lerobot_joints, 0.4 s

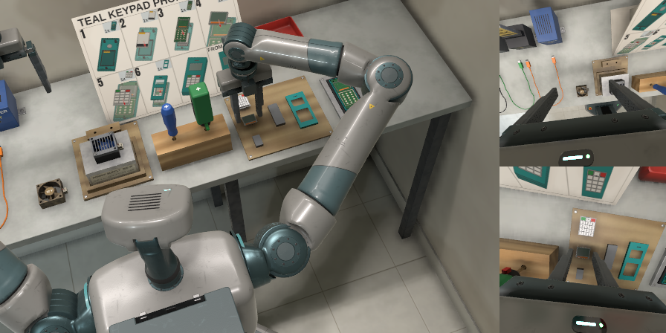R joints 124 55 -105 115 -68 94 -122, 510 -306 43, 0 0 -100, 0 -100 0, 48. L joints 146 26 -124 76 138 -99 39, 580 213 264, 0 0 -100, 0 -100 0, 128. Torso joints 460. Base. Camera -477 -65 1286, 55 -13 -83, -31 -95 -6
{"right_j1.pos": 123.5, "right_j2.pos": 55.0, "right_j3.pos": -105.0, "right_j4.pos": 114.6, "right_j5.pos": -68.0, "right_j6.pos": 93.9, "right_j7.pos": -122.1, "right_grip.pos": 37, "left_j1.pos": 146.2, "left_j2.pos": 25.8, "left_j3.pos": -124.3, "left_j4.pos": 76.1, "left_j5.pos": 137.7, "left_j6.pos": -99.4, "left_j7.pos": 38.7, "left_grip.pos": 100, "t1.pos": 459.6, "forward.pos": 0.0, "left.pos": 0.0, "turn_left.pos": 0.0}

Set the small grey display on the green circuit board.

{"right_j1.pos": 122.2, "right_j2.pos": 55.5, "right_j3.pos": -105.4, "right_j4.pos": 115.3, "right_j5.pos": -69.3, "right_j6.pos": 92.9, "right_j7.pos": -122.0, "right_grip.pos": 38, "left_j1.pos": 146.2, "left_j2.pos": 25.8, "left_j3.pos": -124.3, "left_j4.pos": 76.1, "left_j5.pos": 137.7, "left_j6.pos": -99.4, "left_j7.pos": 38.7, "left_grip.pos": 100, "t1.pos": 459.6, "forward.pos": -0.2, "left.pos": 0.1, "turn_left.pos": 0.0}
